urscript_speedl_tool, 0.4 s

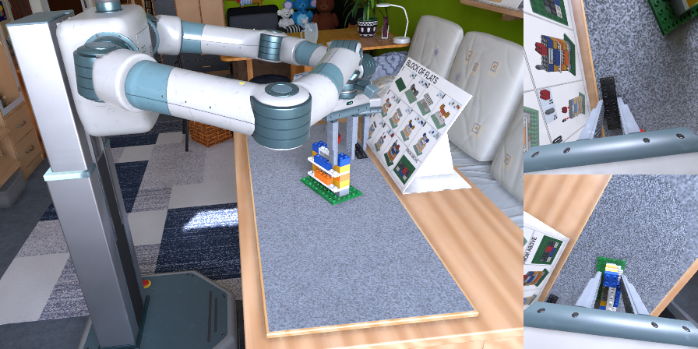R 175 502 1027, 0 100 0, -88 0 -47, 43. L 272 605 1303, 0 100 0, -100 0 -9, 31. Base. Camera 630, -3 47 88, 100 6 0

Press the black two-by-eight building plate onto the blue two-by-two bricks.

speedl(in_tool([0.009, 0.006, -0.051, 0.00, 0.00, 0.00]), a=5) # right
rq_move(169) # right
speedl(in_tool([0.006, 0.004, -0.059, 0.00, 0.00, 0.00]), a=5) # left
rq_move(213) # left
set_base([0.000, 0.000, 0.000])
